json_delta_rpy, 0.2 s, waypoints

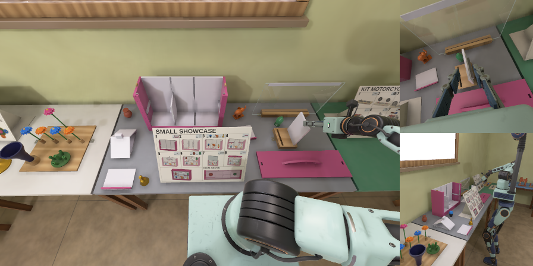R 439 -401 212, 64 0 -77, 0 -100 0, 40. Base. Camera -9 134 811, 56 -1 -83, -1 -100 0

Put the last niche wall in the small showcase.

{"arm": {"position": {"x": 10.1, "y": -1.0, "z": -22.3}}, "base": {"forward": 0.2, "left": -0.1, "turn_left": 0.0}}
